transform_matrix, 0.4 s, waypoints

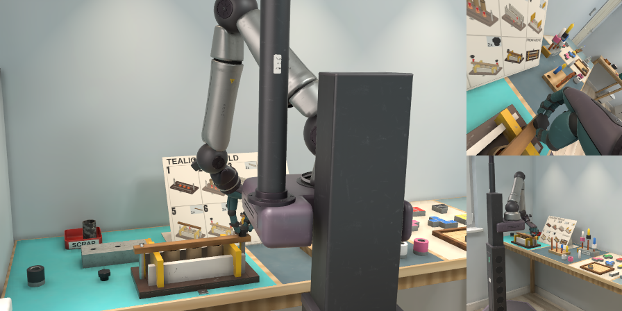R 334 143 126, 1 0 -100, 52 -85 1, 23, tips 11 28 124, 25 64 125, 6 67 126, -10 43 56, -22 42 51. Base. Camera -937 355 565, 97 -14 -19, -14 -99 1
matrix: 0.851 0.524 0.014 0.334 0.525 -0.851 -0.001 0.143 0.011 0.008 -1.000 0.126; gripper: 0.023; thumb: 0.011 0.028 0.124; index: 0.025 0.064 0.125; middle: 0.006 0.067 0.126; ring: -0.010 0.043 0.056; little: -0.022 0.042 0.051
base: 0.000 0.000 0.000

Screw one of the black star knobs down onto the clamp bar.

matrix: 0.938 0.347 0.002 0.332 0.347 -0.938 0.000 0.143 0.002 0.001 -1.000 0.128; gripper: 0.006; thumb: 0.021 0.056 0.114; index: 0.022 0.051 0.120; middle: 0.005 0.051 0.119; little: -0.021 0.041 0.052
